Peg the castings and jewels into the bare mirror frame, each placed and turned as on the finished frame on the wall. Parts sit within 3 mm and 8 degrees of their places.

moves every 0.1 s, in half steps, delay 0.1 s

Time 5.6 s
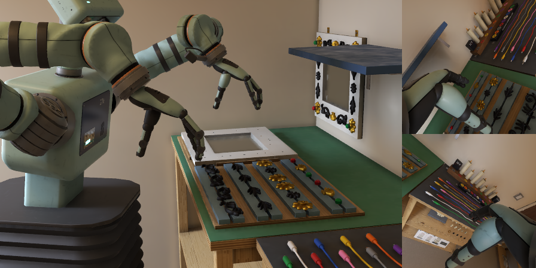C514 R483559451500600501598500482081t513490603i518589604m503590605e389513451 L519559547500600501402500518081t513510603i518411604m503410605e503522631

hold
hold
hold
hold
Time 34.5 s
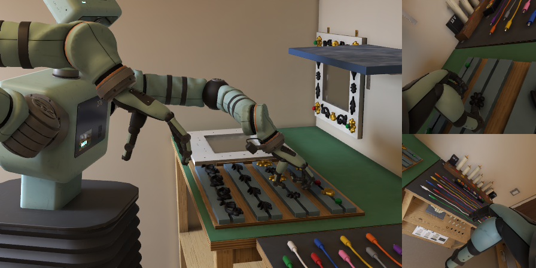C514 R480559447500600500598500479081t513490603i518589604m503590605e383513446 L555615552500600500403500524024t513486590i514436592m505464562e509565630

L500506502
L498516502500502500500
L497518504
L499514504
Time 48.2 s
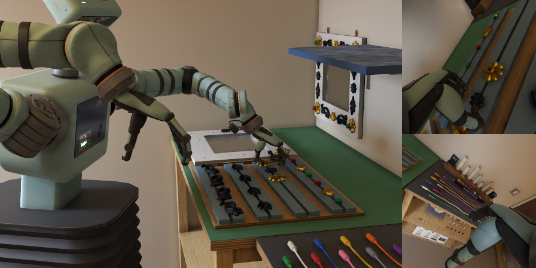C514 R480559447500600500598500479081t513490603i518589604m503590605e383513446 L547614603500600500403500524023t514486590i514436591m505463562e486566673

L498498500e490580490
Le489586482
Le487588475
Le485590464
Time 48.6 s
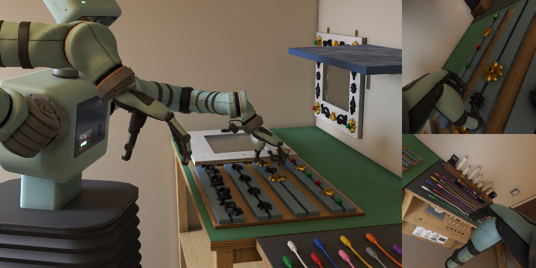C514 R480559447500600500598500479081t513490603i518589604m503590605e383513446 L547614603500600500403500524023t514486590i514436591m505463562e483584669

L498498502e488580461
Le493544476
hold
L500496500
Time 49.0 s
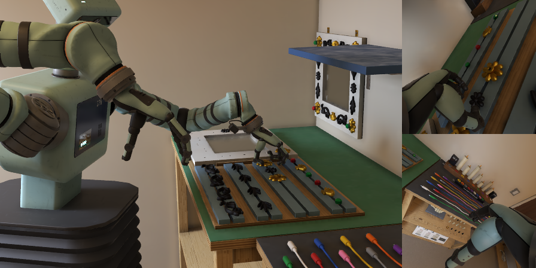C514 R480558447500600500598500479081t513490603i518589604m503590605e383513446 L547615603500600500403500523023t514486590i514436591m505463562e481594665

hold
hold
L498502502500502500500
L498512500
L498518500
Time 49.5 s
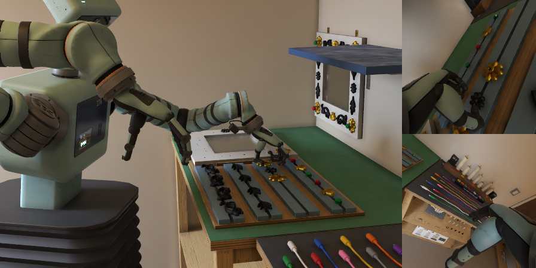C514 R480559447500600500598500479081t513490603i518589604m503590605e383513446 L547615603500600500403500524023t514486590i514436591m505463562e481594665

L498516502
L498514502
L498514502
L498510502
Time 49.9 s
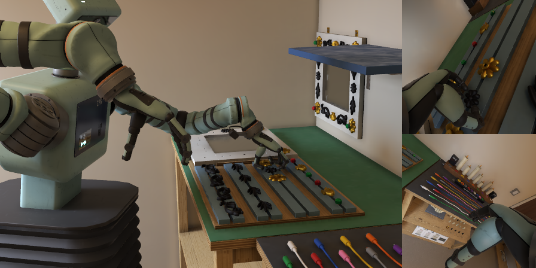C514 R480559447500600500598500479081t513490603i518589604m503590605e383513446 L547619603500600500403500524023t514486590i514436591m505463562e480596664

hold
hold
Lt500496500i500504501
hold
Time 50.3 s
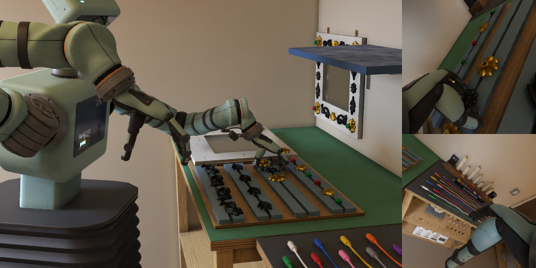C514 R480559447500600500598500479081t513490603i518589604m503590605e384513446 L547620603500600500403500524023t514485590i514436590m505463562e479597664

hold
Li500504501
Lt500498501i500504501
Li500504501
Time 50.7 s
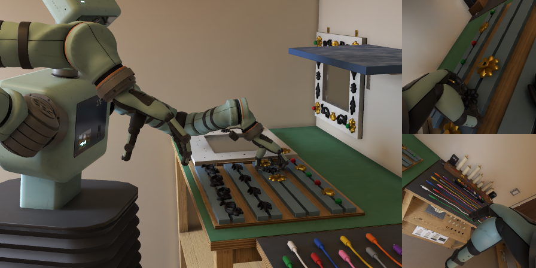C514 R480559447500600500598500479081t513490603i518589604m503590605e384513446 L548620603501600500403501524018t513482590i514439590m505463562e479597664

Lt500501501i500500501
Lt500498500i500503500m500500499
Lt501495499i501506499m500500497
Lt501494498i501507498
Lt501493498i501508498m500500497
L498504502m500500497
L498502502
L498500502
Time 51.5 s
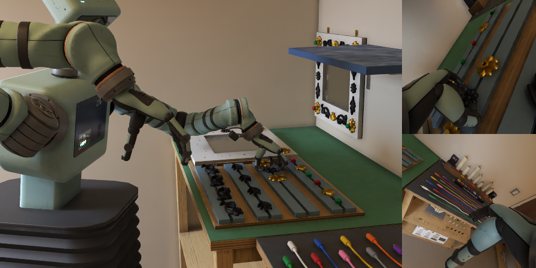C514 R480559447500600500598500479081t513490603i518589604m503590605e384513446 L547620603500600500403500524017t514482590i514440590m505463558e480597664

L498498500m500500497
hold
L498496502
L498492502m500500498
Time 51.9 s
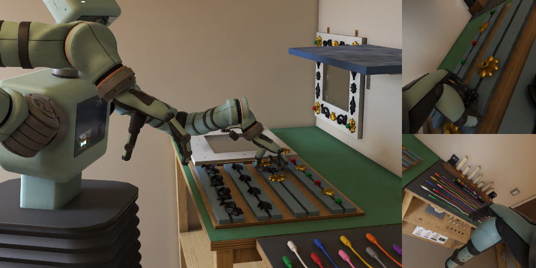C514 R480559447500600500598500479081t513490603i518589604m503590605e383513446 L547620603500600500403500524017t514482590i514440591m505463555e480597664

L498490500
L498488500
L498490502t500492498m500499499
hold
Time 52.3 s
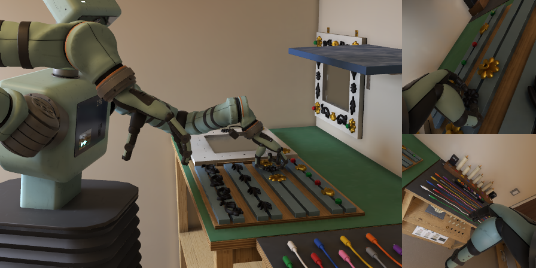C514 R480559447500600500598500479081t513490603i518589604m503590605e383513446 L547618603500600500403500524017t514482590i514440591m505463554e480596664

hold
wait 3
L498498502
hold
hold
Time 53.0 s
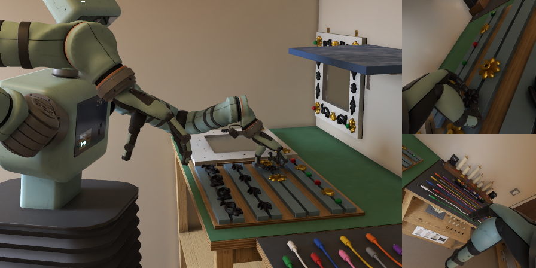C514 R480559447500600500598500479081t513490603i518589604m503590605e383513446 L547618603500600500403500524018t514482591i514440591m505462553e480596665

L497480504
L496464507
L486456530
L474454558e472474545
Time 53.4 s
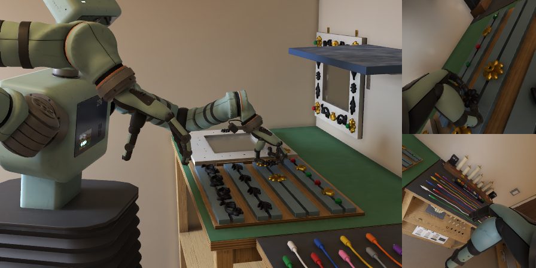C514 R480559447500600500598500479081t513490603i518589604m503590605e383513446 L546612606500600501403500524018t514482591i514440591m505462553e480592668

L465468583
L460486598
L457496603498500500500e412482562
L457502601e408490549
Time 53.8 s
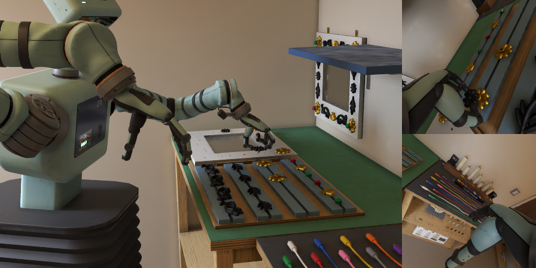C514 R480558448500600500598500479081t513490603i518589604m503590605e383513446 L538608626501600499403501524018t514482591i514440591m505462553e465587682

L461510592e416500534
L466520577e429510520
L478528547e454518507
L492528519e480520496
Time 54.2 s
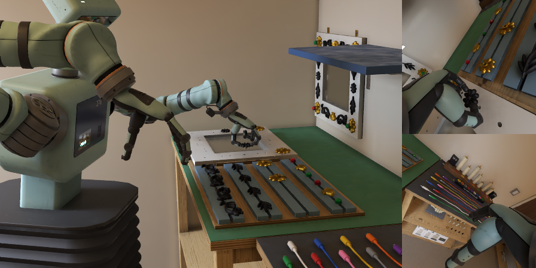C514 R480558448500600500598500479081t513490603i518589604m503590605e384514446 L532612642501600499403501525018t514482591i514440591m505462553e449589687

L499518506
hold
hold
hold
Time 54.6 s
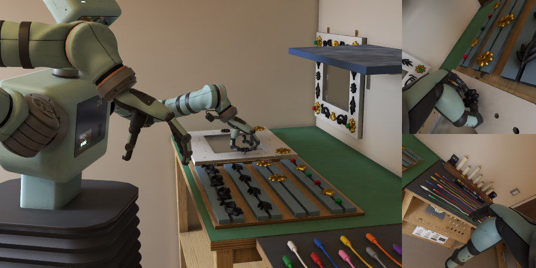C514 R480559448500600500598500479081t513490603i518589604m503590605e384513446 L532615643500600499403501524018t514482591i514440591m505462553e448590686

L496498499
L496500499502500500500
L496500499
L498500500
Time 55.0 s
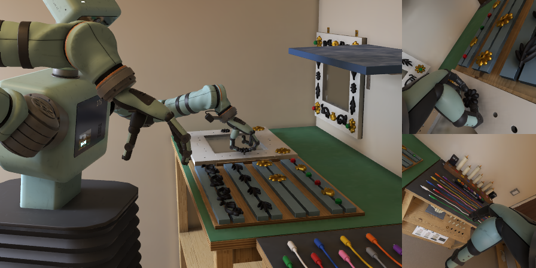C514 R480558448500600500598500479081t513490603i518589604m503590605e384513446 L531615643500600500403500524018t514482591i514440591m505462553e448590686

L498502500
L498504500
L498502500
hold
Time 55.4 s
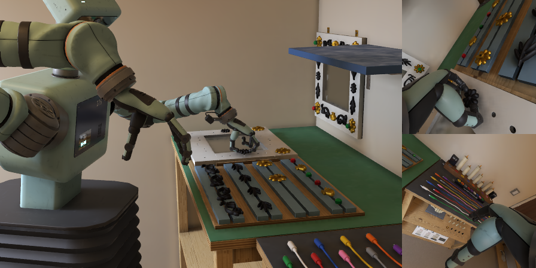C514 R480559448500600500598500479081t513490603i518589604m503590605e384513446 L531616643500600500403500524018t514482591i514440591m505462553e448591686

hold
L498504500
L498508500t500494498i501506498
L498504502t500498499i500502499
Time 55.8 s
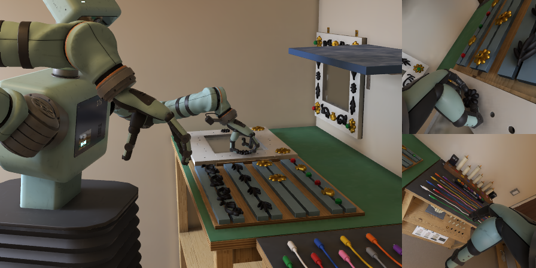C514 R480559448500600500598500479081t513490603i518589604m503590605e384513446 L531618642500600500403500524018t514482591i514440591m505462553e448592686

Lt500501500i500499500
Lt500502500
Lt500503500i500498500
Lt500503500i500497500
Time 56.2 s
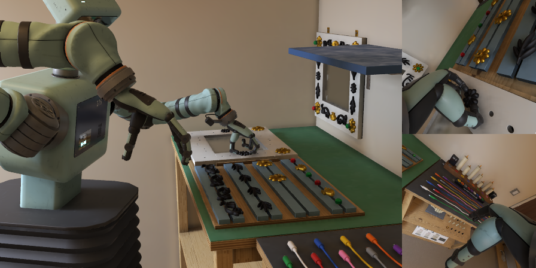C514 R480559448500600500598500479081t513490603i518589604m503590605e384513446 L531618643500600500403500524020t514483591i514439591m505462553e448592686

Lt499504500i499495500m500500501
Lm500501505
Lm500502506
L498498500t500501500m500501506
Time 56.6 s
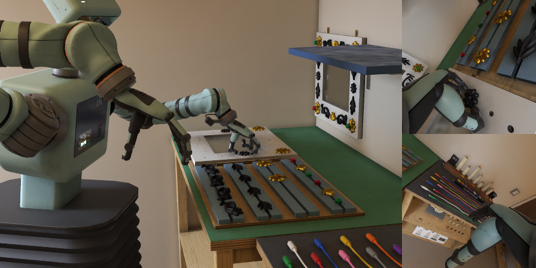C514 R480558448500600500598500479081t513490603i518589604m503590605e384513446 L531618643500600500403500524025t513487591i513435591m505463556e448592686

Lm500500505
hold
hold
L498480500m500500501
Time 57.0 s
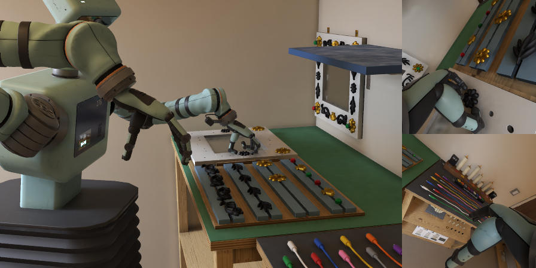C514 R480559448500600500598500479081t513490603i518589604m503590605e384513446 L531618643500600500403500524026t513487591i513434591m505464562e448592686

L499462494t500498500i500501501
L501454465t500497500i500503500
L501456435t500498500i500502500
L502470409498498500500t500498499i500502499e567484483
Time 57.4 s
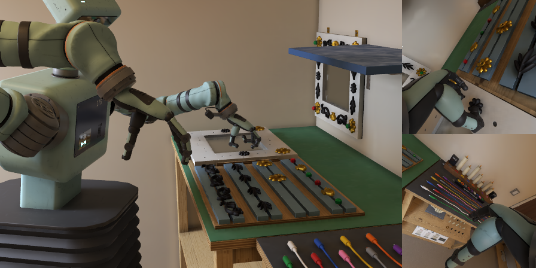C514 R480558448500600500598500479081t513490603i518589604m503590605e384513446 L532610635500600501403500524023t513485591i513436591m505464562e454585687

L503484394t501500500i500499500e580500465
L502494388500498500500i500499500e587510454
L503496386500498500500t500501500e590516441
L503496386498498500500e586520430
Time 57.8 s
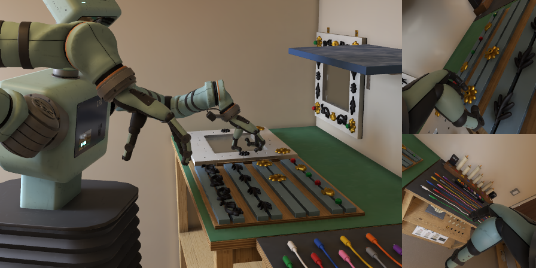C514 R480559447500600500598500479081t513490603i518589604m503590605e384513446 L532608611500600501402500522023t514485590i513436591m505464562e473587677

L503496386498498500500e581520421
L503496386498498500500e579518412
L503496386498498500500e572516404
L504496389e563512401
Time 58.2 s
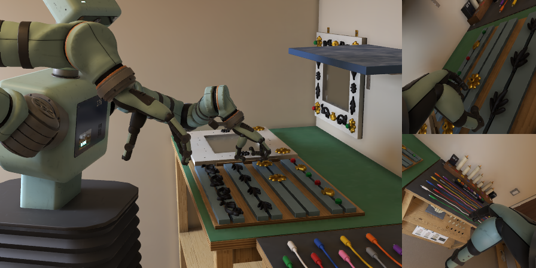C514 R480559447500600500598500479081t513490603i518589604m503590605e383513446 L533608586500600501402500520023t513485590i513436591m505464562e490590657

L504496389498498500500e554508397
L502496388e544504395
L502496388498498500500e534500393
L502498390498498500500
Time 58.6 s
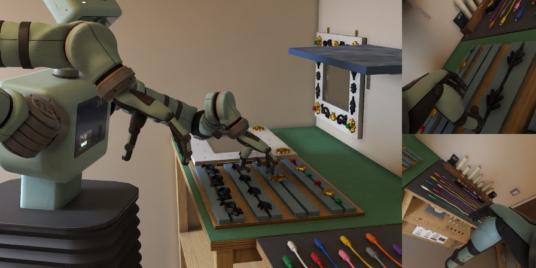C514 R480559447500600500598500479081t513490603i518589604m503590605e383513446 L534608563500600501402500519023t513485590i513436591m505464562e498591640

L501500392498498500500
L502508400498498500500
L503518417498498500500
L501526453
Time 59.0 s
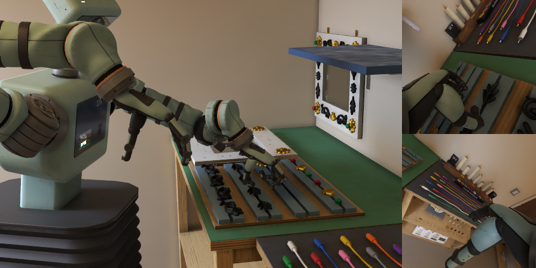C514 R480559447500600500598500479081t513490603i518589604m503590605e383513446 L535610540500600501401500517023t513485590i513436591m505464562e503589617

L499526485
L498518500
L499504504
hold
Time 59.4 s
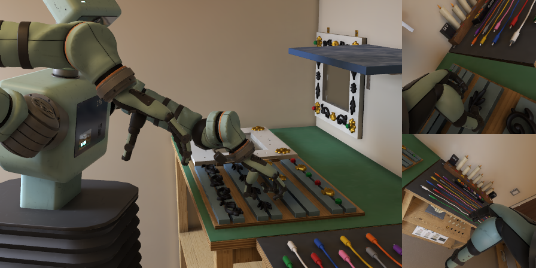C514 R480559447500600500598500479081t513490603i518589604m503590605e383513446 L535615535500600500401500517023t513485590i513436591m505464562e501591611

hold
L500508502
L500516502
L497516504
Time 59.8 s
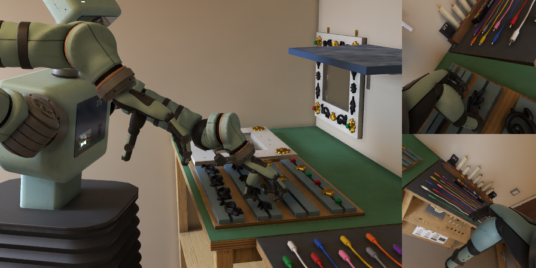C514 R480559447500600500598500479081t513490603i518589604m503590605e383513446 L535616535500600500401500517023t513485590i513436591m505464562e501591611

L497514504
L500514502
L500512502
hold
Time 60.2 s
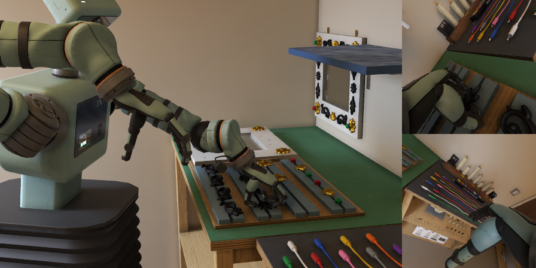C514 R480559447500600500598500479081t513490603i518589604m503590605e383513446 L535620535500600500401500517023t513485590i513436591m505464562e500593612

Li500500501
Lt500496500i500504501
hold
hold
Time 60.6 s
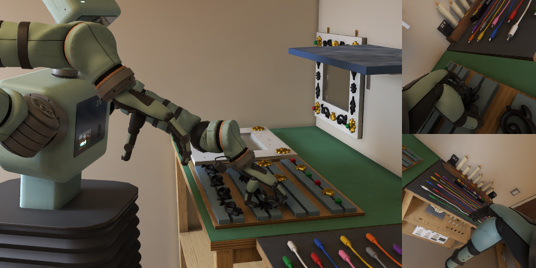C514 R480559447500600500598500479081t513490603i518589604m503590605e383513446 L535620535500600500401500517020t513483590i514437590m505464562e500593612

Lt500501501i500504501
Lt500502501i500504501
Li500504501
Lt500501501i500500501
Lt500498500i500501500
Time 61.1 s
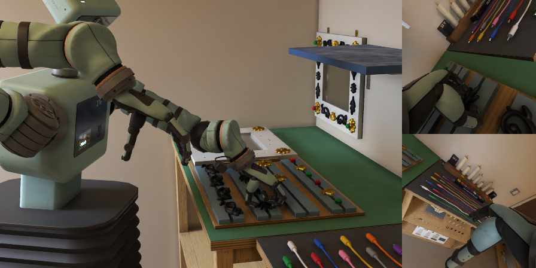C514 R480559447500600500598500479081t513490603i518589604m503590605e383513446 L535620535500600500401500517019t513484590i514441591m505464562e500593612

Lt501495499i501503499m500500498
Lt501493499i501506499m500500497
hold
L498500502i501507499m500500497
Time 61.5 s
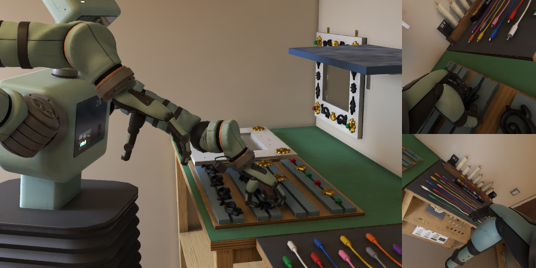C514 R480559447500600500598500479081t513490603i518589604m503590605e383513446 L535620535500600500401500517018t513482590i514440591m505464560e500593612

Lt501493498m500500497
L498498502i501508498
L498496502m500500497
L498494502
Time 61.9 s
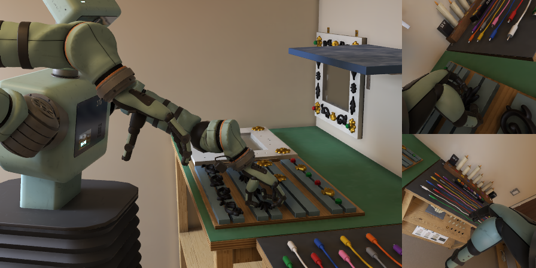C514 R480559447500600500598500479081t513490603i518589604m503590605e383513446 L535620535500600500401500517018t514482591i514440591m505464556e500593612

L497490504
L497488504m500500498
L498490502
hold
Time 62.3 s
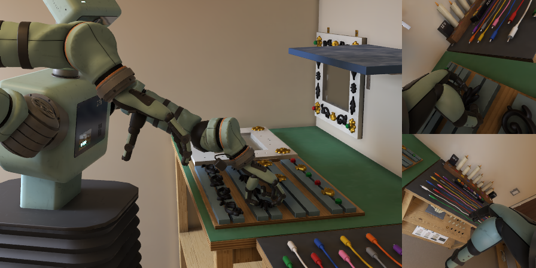C514 R480559447500600500598500479081t513490603i518589604m503590605e383513446 L535618535500600500401500517018t514482591i514440592m505464554e500593612

L500496502m500499499
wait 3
L497496504
hold
L499496504
hold
hold
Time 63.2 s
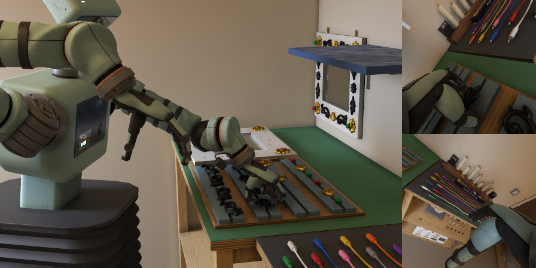C514 R480559447500600500598500479081t513490603i518589604m503590605e383513446 L535618536500600500401500517018t514482591i514440592m505463553e501593612

hold
L497480504
L498462510500498500500
L498454538500490500500
L496456571500482500500
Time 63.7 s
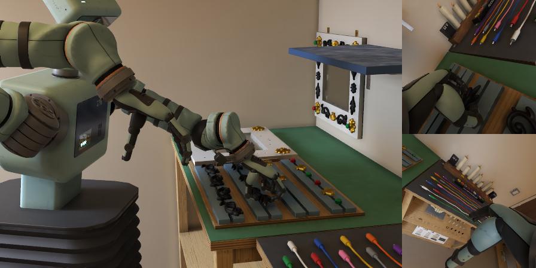C514 R480559447500600500598500479081t513490603i518589604m503590605e383513446 L535614536500600500401500516018t514482591i514440592m505463553e501591612

L497470597500478500500e503498566
L497486614500474500500
L496496620502472500500
L497498618502472500500e491478596
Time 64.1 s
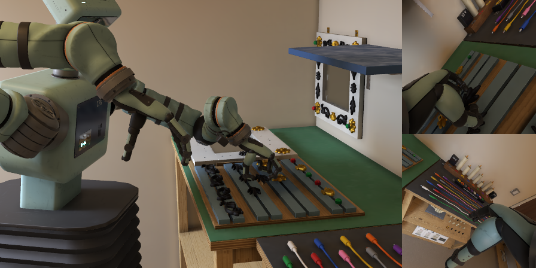C514 R480559447500600500598500479081t513490603i518589604m503590605e383513446 L535608559501600499400501497018t514482591i514440592m505463553e501591630

L497498618502470500500e488460602
L496498620502470502500
L496498620502472502500
L498498620500472500500
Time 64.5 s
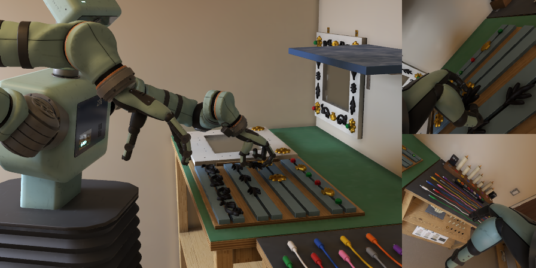C514 R480559447500600500598500479081t513490603i518589604m503590605e383513446 L535608584501600500403500476018t514482591i514440592m505463553e496583652

L498498620500470500500e452480584
L496498620502470500500e448482577
L496500620502472500500e443476572
L497498618502472500500e439472569
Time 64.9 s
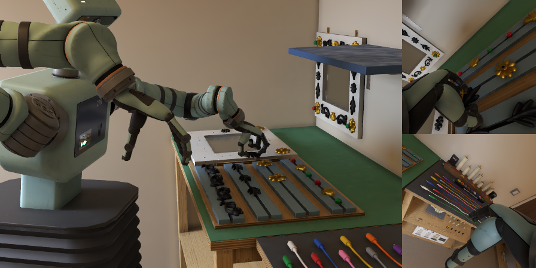C514 R480559447500600500598500479081t513490603i518589604m503590605e383513446 L535608610501600500410501456018t514482591i514440592m505463553e485579671

L496498620502472500500e439470561
L497498618502470500500e438468555
L497498616500470500500e439464547
L499498618502472500500e441472539
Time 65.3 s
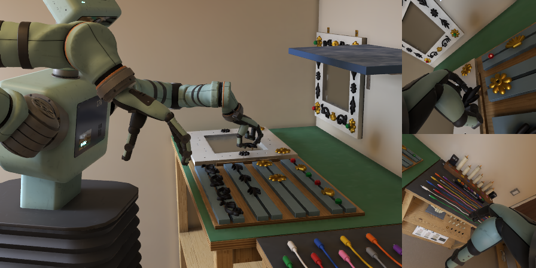C514 R480559448500600500598500479081t513490603i518589604m503590605e383513446 L535608633501600500420500440018t514482591i514440592m505463553e474573681

L497498618502472500500e445478532
L497496616502472500500e447476528
L497498616502472498500e455476521
L497498618502472498500e460482516
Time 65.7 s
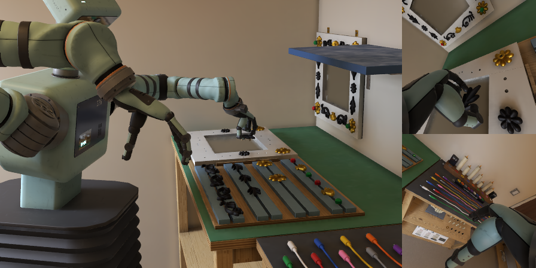C514 R480559448500600500598500479081t513490603i518589604m503590605e384514446 L535608662500600500437500422018t514482591i514440592m505463553e459565690

L497498618502472500500e467490512
L495498617502472500500e476498507
L495498615502470498500
L497498616502470498500
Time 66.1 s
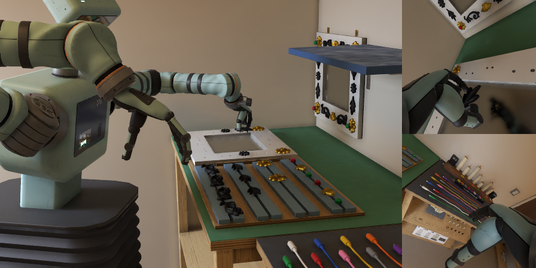C514 R480558448500600500598500479081t513490603i518589604m503590605e384513446 L535608685500600500452500412018t514482591i514440592m505463553e453564692

L497498616502472500500
L495502613502472500500
L495512605502474500500
L496522589502478500500
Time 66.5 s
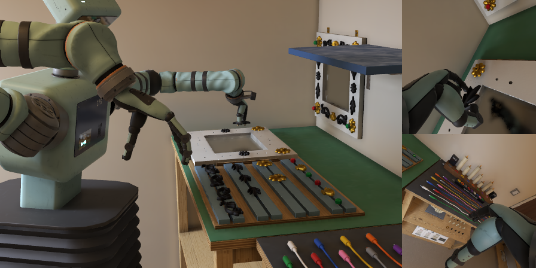C514 R480558448500600500598500479081t513490603i518589604m503590605e384513446 L535608710500600501472501404018t514482591i514440592m505463553e453564692

L498528553502486498500
L498530518
L497520504
Lt499493498i501508497
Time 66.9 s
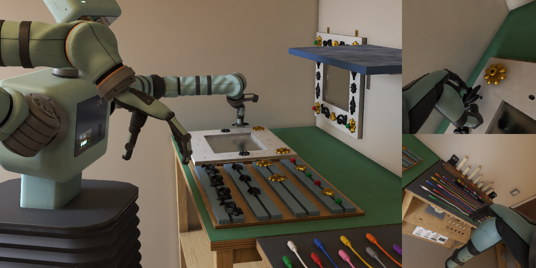C514 R480558448500600500598500479081t513490603i518589604m503590605e384513446 L535614723501600501483501401018t514482591i514440592m505463553e456569691

hold
hold
hold
hold
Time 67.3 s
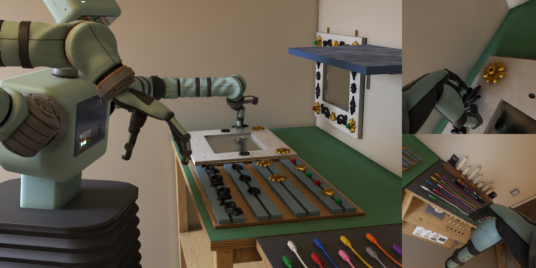C514 R480558448500600500598500479081t513490603i518589604m503590605e384513446 L535615723501600502483502401018t513482591i514440591m505463553e456569691

L499496496
hold
L496496497
hold
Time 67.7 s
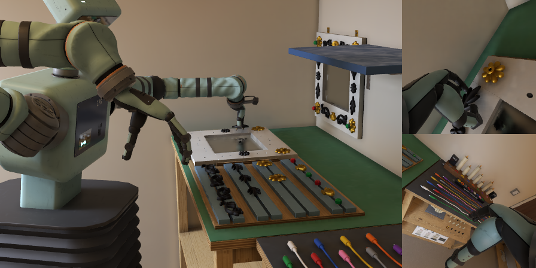C514 R480558448500600500598500479081t513490603i518589604m503590605e384513446 L535615723501600502483502401018t513482591i514440591m505463553e456569691

hold
hold
L500498498498498500500
L502500498498494498500
L500502498
